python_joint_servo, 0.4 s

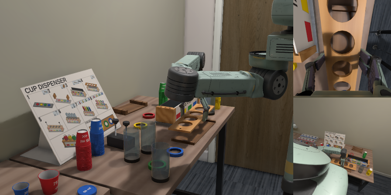R joints -58 94 80 142 80 92 5, 514 -72 65, 0 -1 -100, -100 0 0, 89. Torso joints 617. Base. Camera 125 1189 507, 42 -87 -26, -90 -44 -1
arm.servo_j([-1.006, 1.647, 1.403, 2.480, 1.394, 1.608, 0.086])
arm.gripper.move(0.089)
torso.move(0.617)
base.move(0.000, 0.000, 0.000)

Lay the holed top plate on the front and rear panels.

arm.servo_j([-0.857, 1.767, 1.231, 2.290, 1.193, 1.686, 0.089])
arm.gripper.move(0.079)
